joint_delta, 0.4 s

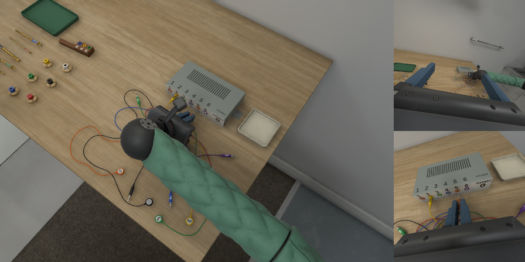R joints 68 49 -73 105 -155 90 86, 896 -341 35, 65 -44 -63, -56 -83 0, 6. L joints 43 40 -18 130 -118 54 15, 718 145 344, 67 -74 -8, -74 -67 5, 110. Torso joints 596. Camera 482 -369 734, 47 0 -88, 4 -100 1

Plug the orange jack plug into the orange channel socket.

R501498502484501488492494
